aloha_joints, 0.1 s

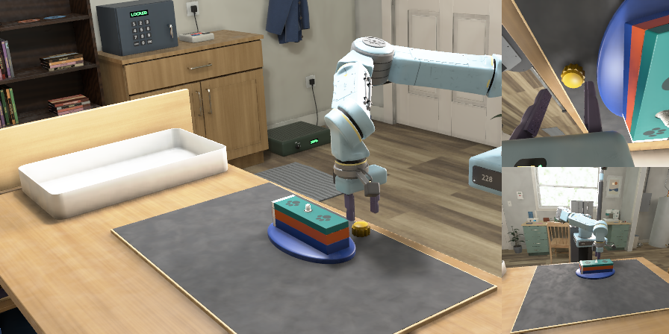R joints 42 77 78 91 131 -93 -12, 627 -36 861, 0 0 -100, 100 -7 0, 52. Torso joints 517. Camera 1510 968 1437, -51 -80 -33, -82 56 -8
[0.738, 1.342, 1.356, 1.588, 2.288, -1.621, -0.218, 0.72, 0.517]

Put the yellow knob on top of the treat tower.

[0.738, 1.362, 1.342, 1.593, 2.260, -1.601, -0.221, 0.72, 0.517]
